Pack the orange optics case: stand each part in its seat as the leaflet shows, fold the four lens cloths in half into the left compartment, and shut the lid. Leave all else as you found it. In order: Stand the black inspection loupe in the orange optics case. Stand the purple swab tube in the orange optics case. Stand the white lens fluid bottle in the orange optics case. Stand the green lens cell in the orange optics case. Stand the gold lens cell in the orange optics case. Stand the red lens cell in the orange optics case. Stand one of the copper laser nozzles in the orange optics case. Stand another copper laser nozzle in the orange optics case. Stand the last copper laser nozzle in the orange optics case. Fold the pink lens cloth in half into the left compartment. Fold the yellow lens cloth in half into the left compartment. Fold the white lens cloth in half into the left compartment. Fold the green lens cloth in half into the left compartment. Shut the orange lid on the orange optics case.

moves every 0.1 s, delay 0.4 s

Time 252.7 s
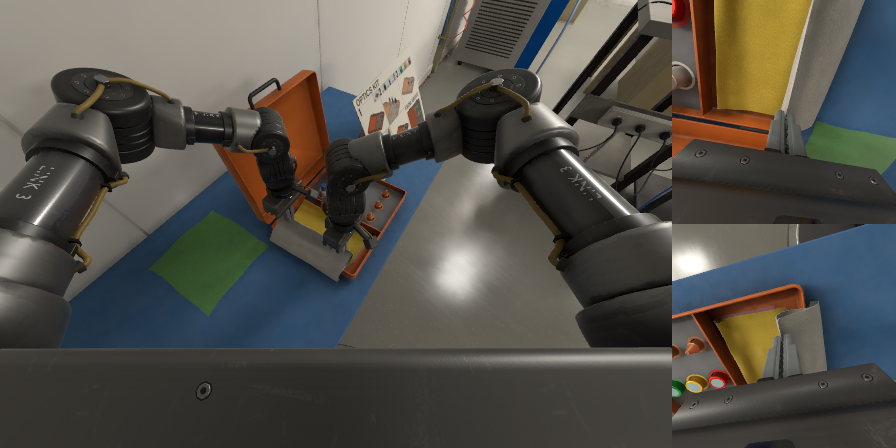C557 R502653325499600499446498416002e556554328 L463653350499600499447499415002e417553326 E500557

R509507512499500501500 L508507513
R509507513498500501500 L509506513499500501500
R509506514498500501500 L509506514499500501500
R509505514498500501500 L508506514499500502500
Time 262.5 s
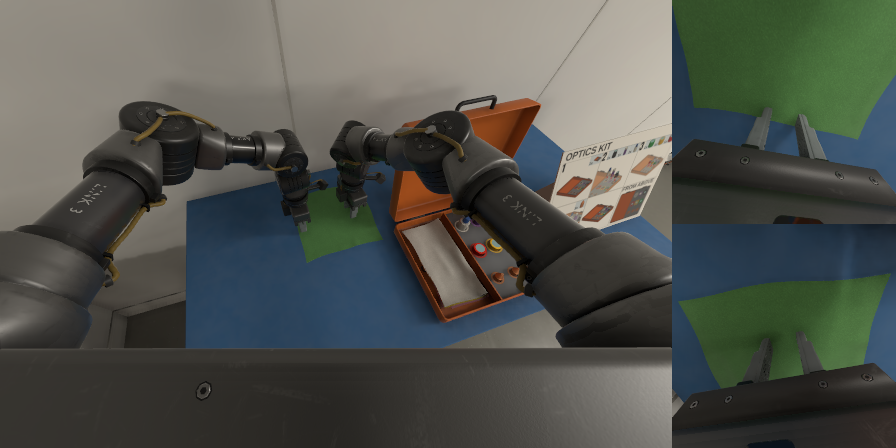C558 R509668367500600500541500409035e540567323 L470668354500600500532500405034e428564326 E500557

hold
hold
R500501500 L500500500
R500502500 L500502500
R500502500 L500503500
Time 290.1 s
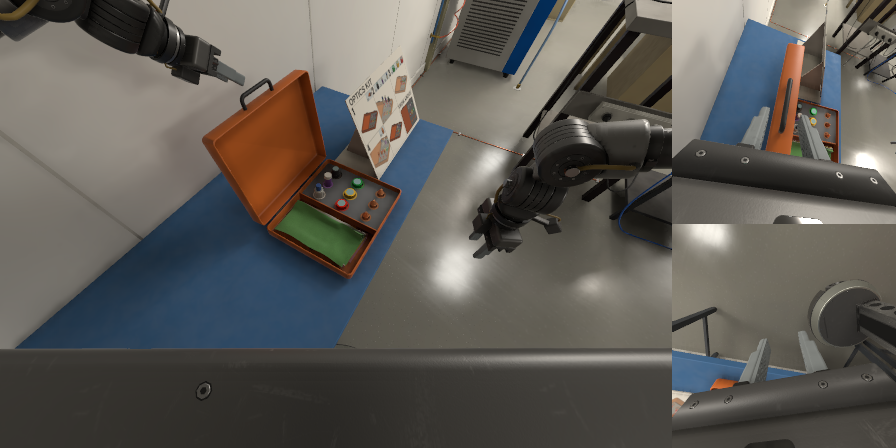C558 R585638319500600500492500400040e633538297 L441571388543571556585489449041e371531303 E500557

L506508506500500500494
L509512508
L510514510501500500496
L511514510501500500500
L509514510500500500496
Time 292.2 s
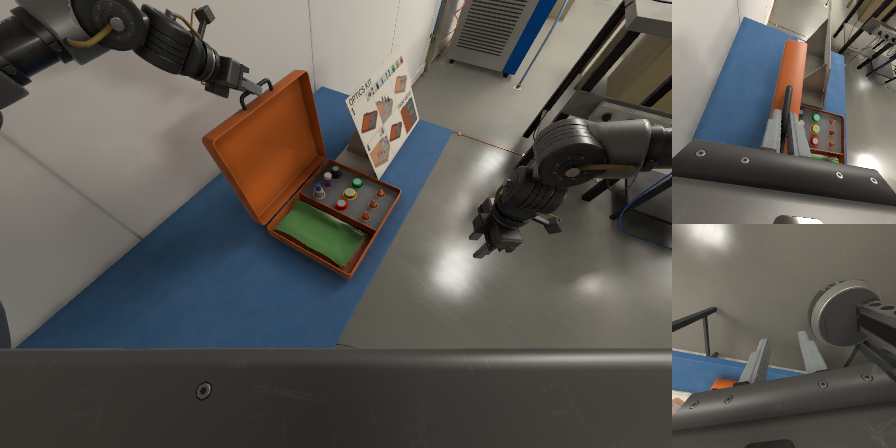C557 R585638319500600500491500400040e633538297 L449582397543570557585490448010e379537310 E500557

L504499497500500501500
L509498494
L512497491500500501500
L516496489
L518496488500500500500
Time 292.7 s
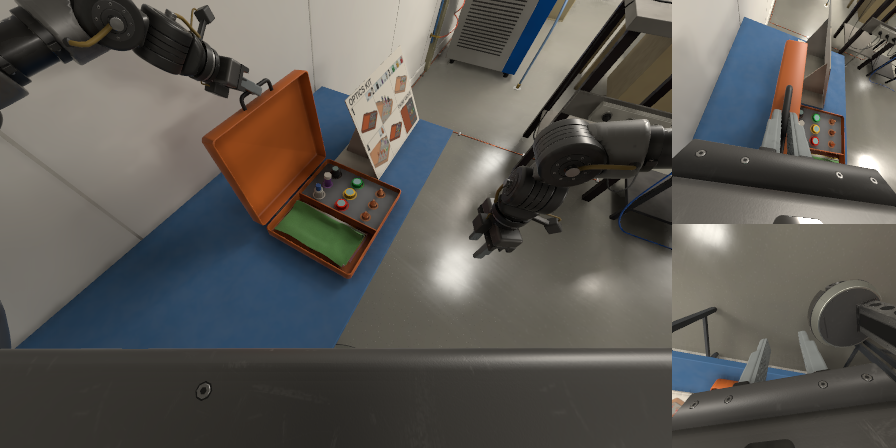C558 R585638319500600500491500400040e633538297 L449582396543570557585490449010e379537310 E500557

L521497486500500500500
L523498485500500500500
L524499484
L524499485500500500500
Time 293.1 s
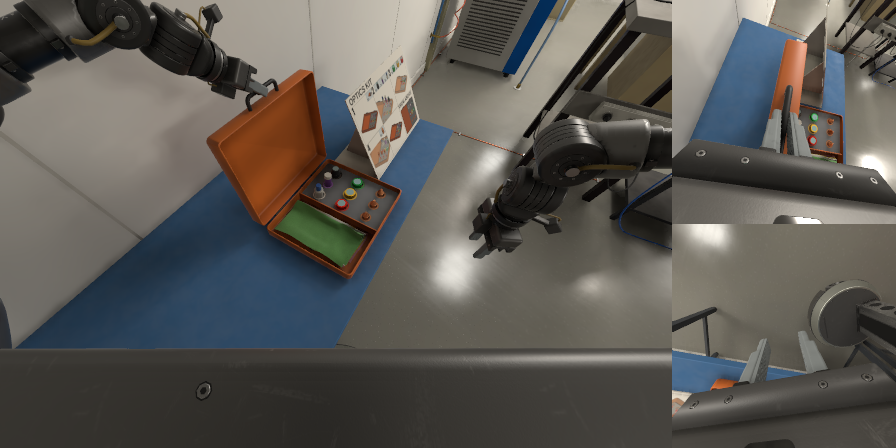C558 R585638319500600500491500400040e633538297 L454581393541570558586492449010e380536311 E500557

L523500485500500501500
L524501485
L524502485500501500500
L524504485500501500500
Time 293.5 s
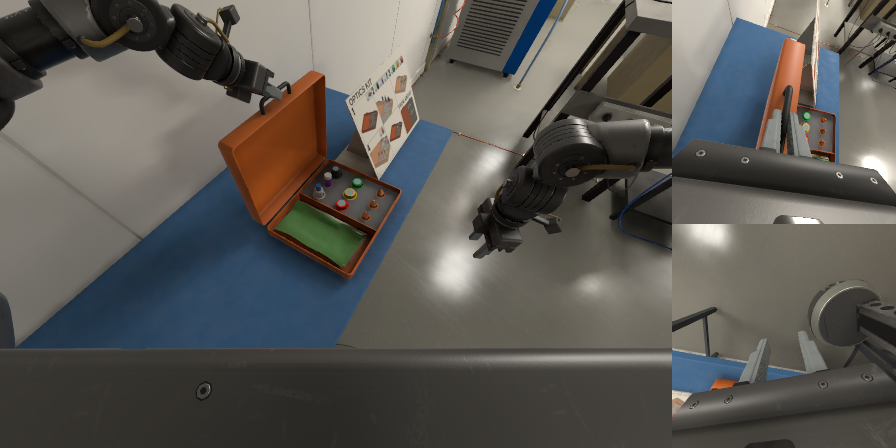C558 R585638319500600500491500400040e633538297 L464580388540570559586493449010e384535313 E500557

L523505485500501501500e516495507
L523505485
L520506487
L518506488499501500500
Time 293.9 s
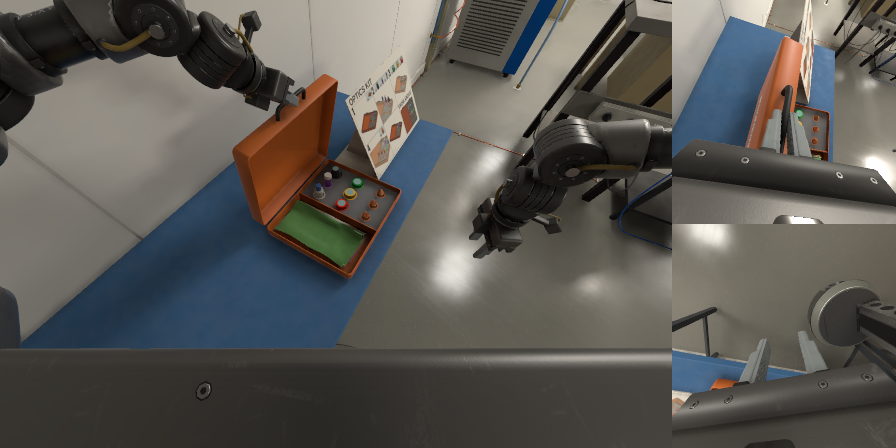C557 R585638319500600500491500400040e633538297 L474580382539570560586496449010e389533316 E500557

L515505490
L512505492500501501500
L509504494
L506503496
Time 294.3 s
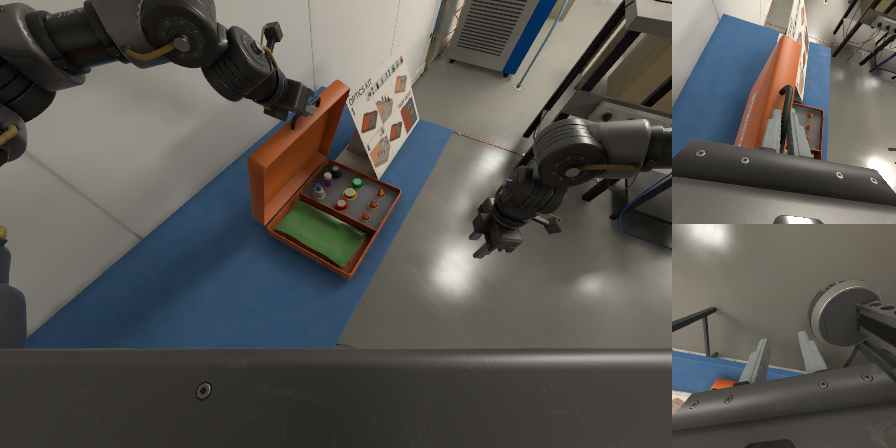C557 R585638319500600500491500400040e633538297 L483582376538570560586497449010e396532319 E500557

hold
hold
hold
L503502497
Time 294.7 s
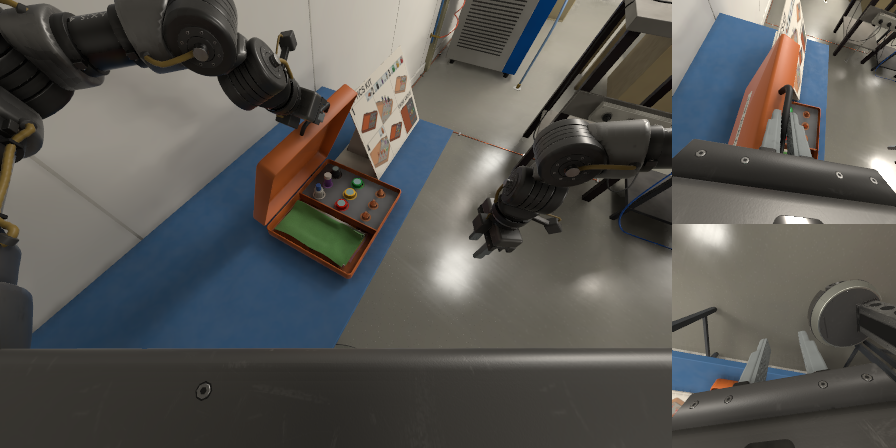C557 R585638319500600500491500400040e633538297 L488584373537570561586499449010e401532321 E500557

L507504495
L511505493
L513507491
L517509489500500501500
L519511488
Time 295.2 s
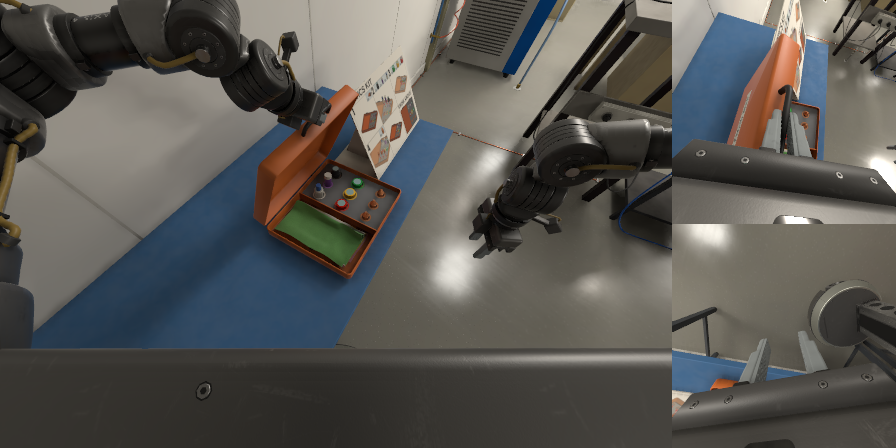C557 R585638319500600500491500400040e633538297 L489584373537570561586499449010e402532321 E500557

L522514486500501501500
L524516485500501501500
L525518484
L525520484499501501500
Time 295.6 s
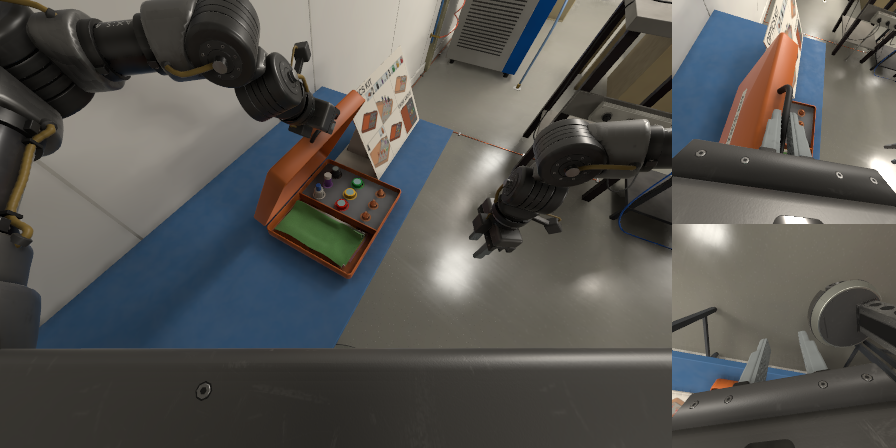C557 R585638319500600500491500400040e633538297 L494587369537570561586500449010e408532323 E500557

L524521485500501501500
L522521486500501501500
L521522486500501501500
L521524487499501501500
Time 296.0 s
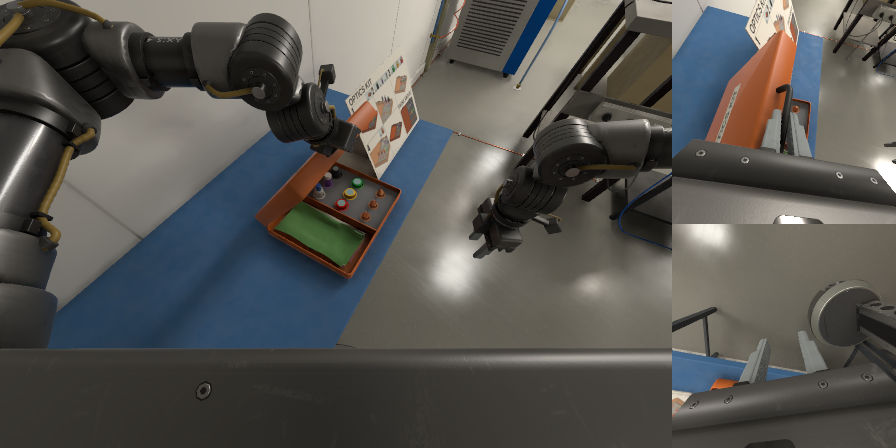C557 R585638319500600500491500400040e633538297 L504593363535570562586502449010e420535326 E500557

L520525487499501501500e526512501
L519525488500501501500
L518526489500501501500
L517527489499501501500
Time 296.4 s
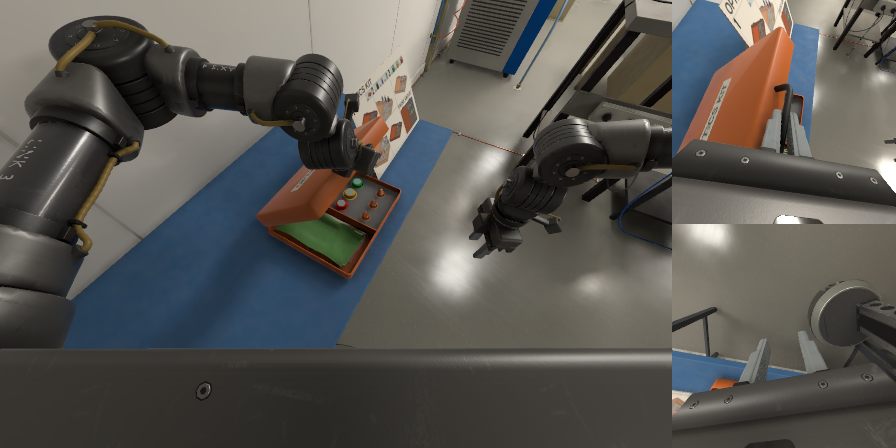C557 R585638319500600500491500400040e633538297 L514602357534570563586504449010e432539327 E500557

L516528490499501501500
L515528490500501501500
L514530491500501501500
L513530491500501501500
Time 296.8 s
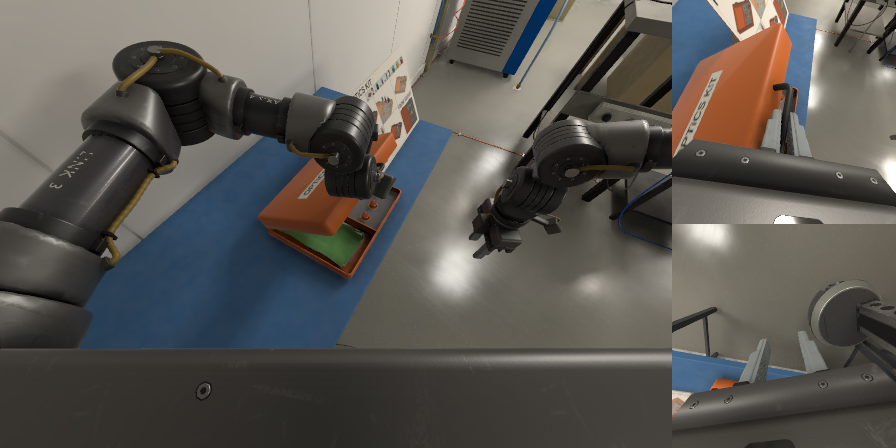C557 R585638319500600500491500400040e633539297 L523613353532570564586507449010e444546327 E500557

L511529492499501501500
L510529493499501501500
L508527494499501501500
L507525495499501501500
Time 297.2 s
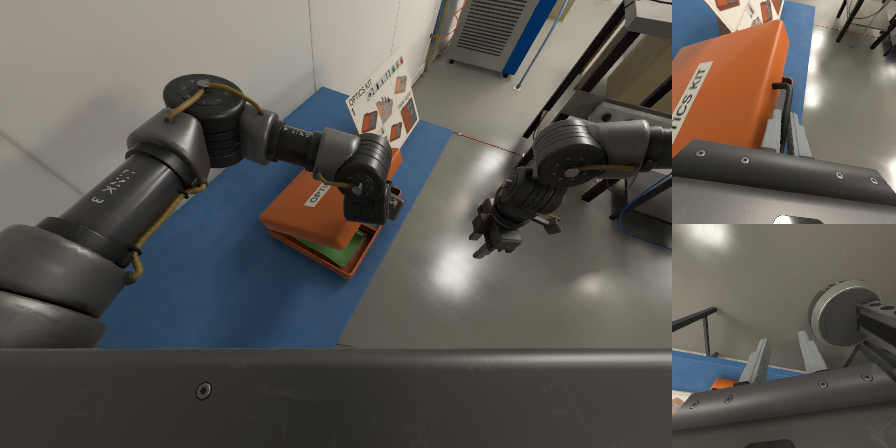C557 R585638319500600500491500400040e633539297 L529626348531570565586509449010e453555325 E500557

L506523496499501501500
L505520496
L504517497499501501500
L503516497
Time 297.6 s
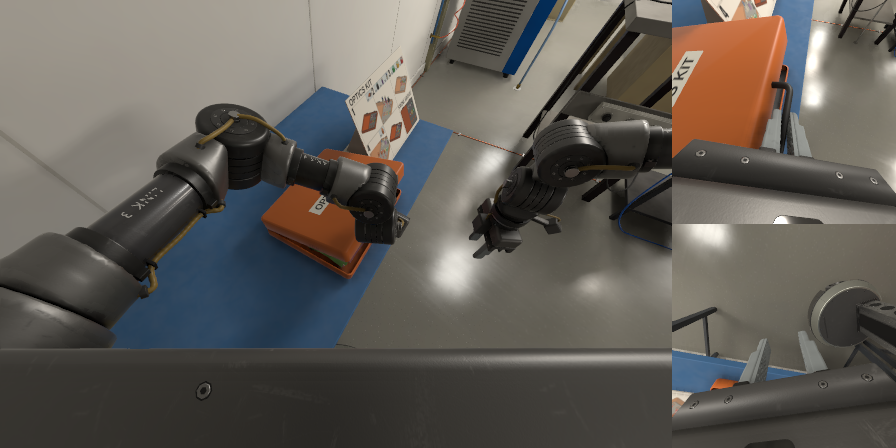C557 R585638319500600500491500400040e633539297 L534638346529570566586511449010e459564322 E500557

L503513498
L502510498499501500500
L502507498e496509499
L501505498e494510499
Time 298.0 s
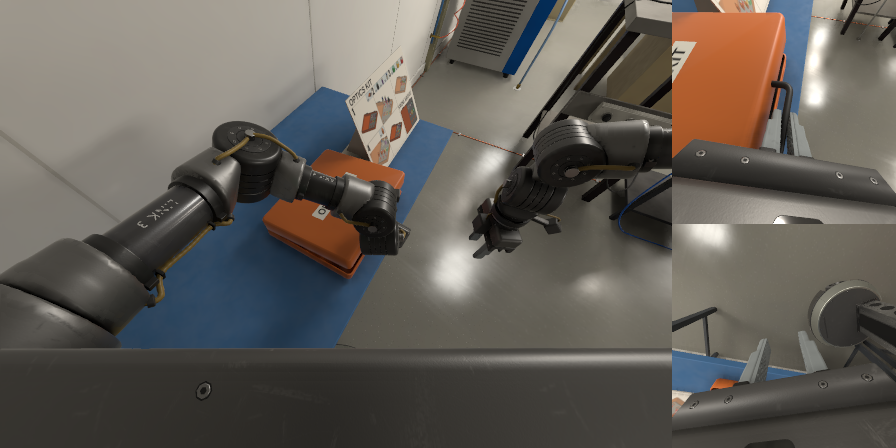C557 R585638319500600500491500400040e633539297 L536647345528570566585513450010e462569320 E500557

L501503499
hold
hold
hold
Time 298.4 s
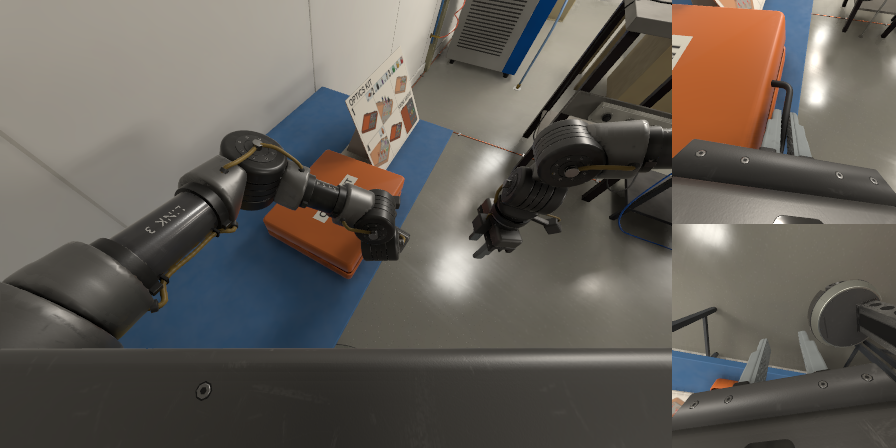C557 R585638319500600500491500400040e633539297 L536652344528570566585514450010e462573319 E500557

hold
L501501499
L501503499
L501504498
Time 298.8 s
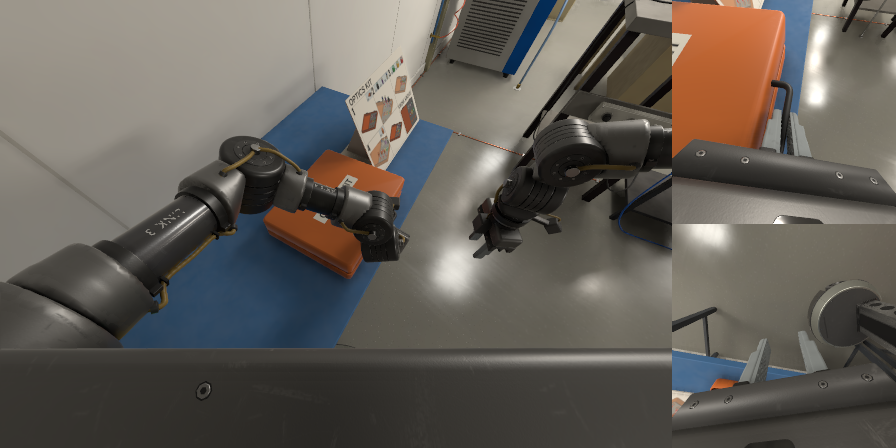C558 R585638319500600500491500400040e633538297 L536652344528570566585514450010e462574319 E500557

L501505498499501500500
L501506498
L502507498
L500499499500500500500
hold
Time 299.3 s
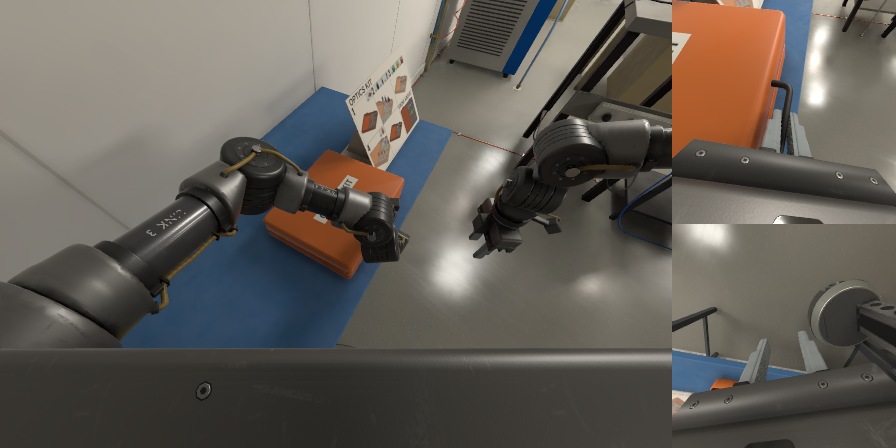C557 R585638319500600500491500400040e633539297 L536653344528570566585514450010e462575319 E500557

hold
hold
L501501499
hold
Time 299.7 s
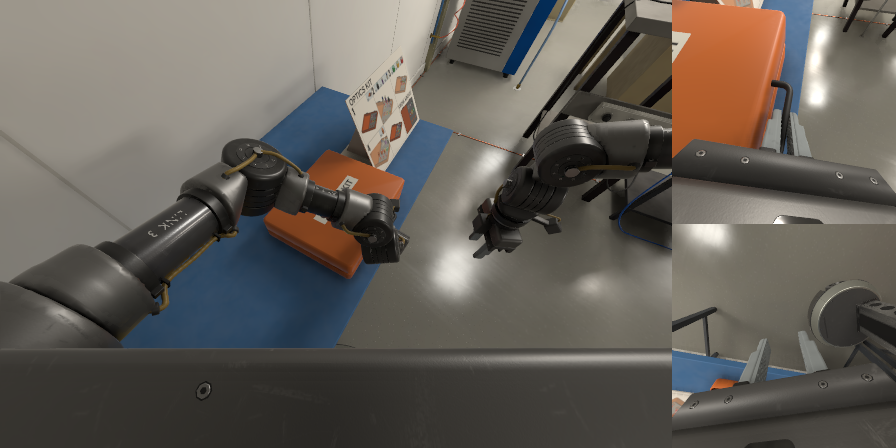C558 R585638319500600500491500400040e633539297 L536653344528569567585514450010e462575318 E500557

L501501498499501500500
L502502498498502500500
L502504497
L502505497498502501500
L502505497
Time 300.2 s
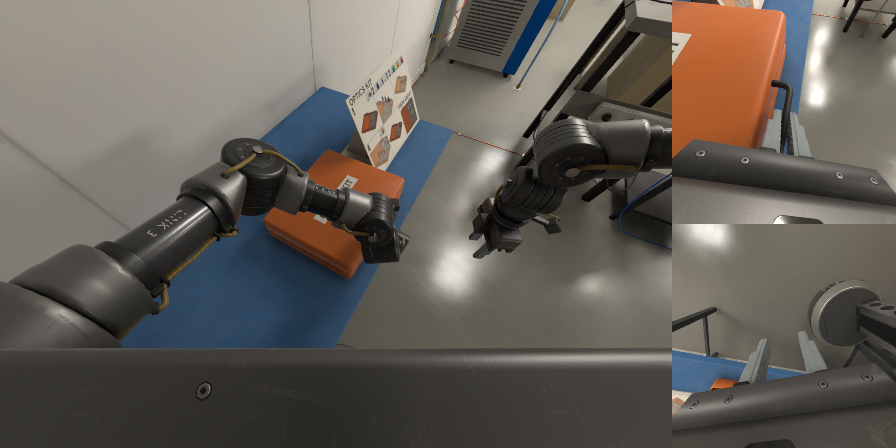C558 R585638319500600500491500400040e633539297 L537653344528569567585514450010e462575318 E500557

L502505497
L502506497
L503507497
L503507497
L502502497e497502500
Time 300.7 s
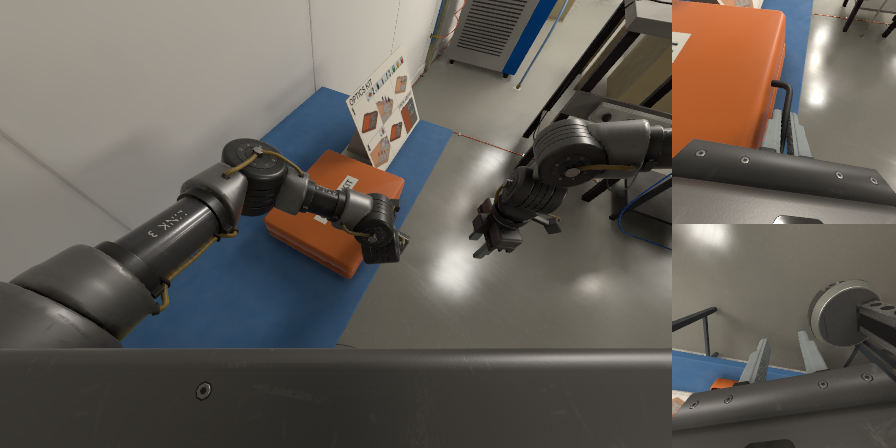C557 R585638319500600500491500400040e633539297 L537654344528569567585514450010e463575318 E500557

L502501497e495504500
L502502497e494506500
L502503497e495505500
L502504497
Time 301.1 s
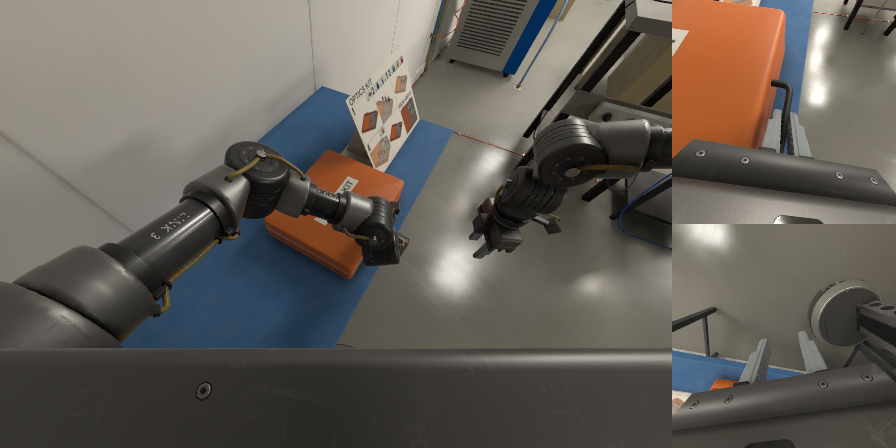C558 R585638319500600500491500400040e633538297 L537656344527570566585515450010e463576317 E500557

L502505497
L502506497
L502508497
L502509497499502501500
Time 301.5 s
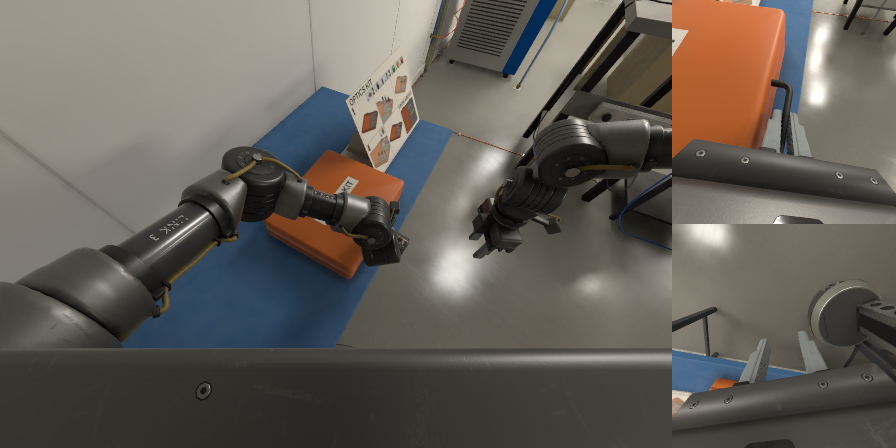C557 R585638319500600500491500400040e633539297 L537656344527570566585514450010e461579317 E500557

L501501501500500500500
hold
hold
hold
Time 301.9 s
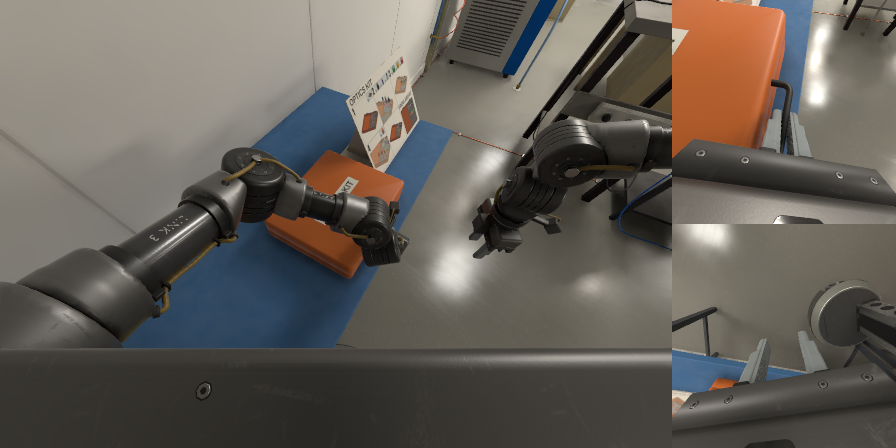C557 R585638319500600500491500400040e634539297 L537657344527570566585514450010e461579318 E500557

hold
hold
L501500500500500500500
hold
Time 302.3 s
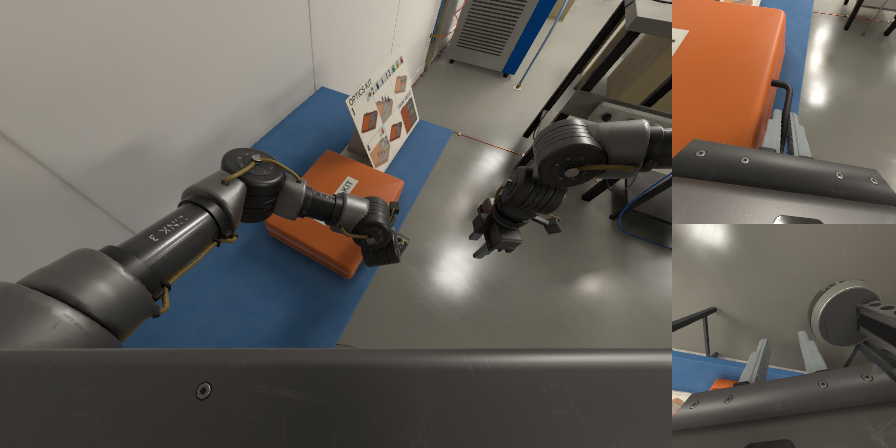C557 R585638319500600500491500400040e633539297 L537656344527570566585515450010e461579317 E500557

hold
hold
L501500501500500500510
hold
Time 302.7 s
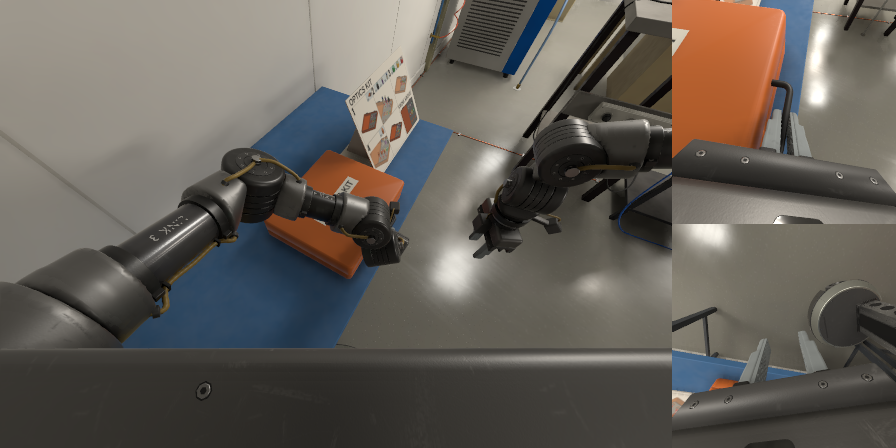C557 R585638319500600500491500400040e633539297 L537656344527570566585514450010e461579317 E500557

hold
L499501500
hold
hold
hold
